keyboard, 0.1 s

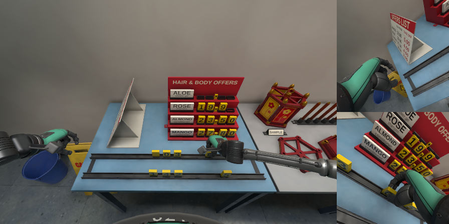R 203 609 323, 0 100 0, 0 0 100, 17, tips 15 30 124, 24 62 126, 7 63 125, -10 40 66, -21 39 60. L -378 483 263, 0 100 0, 0 0 -100, 5, tips 15 -39 124, 21 -82 125, 6 -37 72, -10 -40 66, -22 -39 60. Base. Head 0 46. Camera 669, 0 72 69, 100 0 0

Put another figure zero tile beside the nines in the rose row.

R> f1 x3 thumb 0 -3 1 index 0 -3 0 middle 0 -2 0 little 0 -1 1 L> x1
